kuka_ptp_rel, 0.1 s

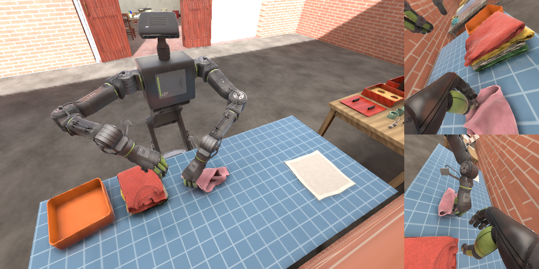R joints 85 58 -76 92 107 -67 -32, 511 -234 1009, 0 1 -100, 45 89 1, 50, tips 15 14 124, 21 79 126, 4 79 125, -12 80 121, -28 82 110. L joints 77 10 -94 69 91 -44 -18, 523 -90 845, 0 0 -100, -29 96 1, 1, tips 14 -37 125, 20 -53 126, 3 -54 126, -13 -47 122, -27 -49 109. Torso joints 407. Base. Camera 990 -262 1607, -66 33 -68, 44 90 0

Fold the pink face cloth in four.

L: PTP_REL {A1 0.11, A2 0.14, A3 -0.01, A4 0.36, A5 -0.12, A6 -0.03, A7 0.30}
L: GRIP(0.0)
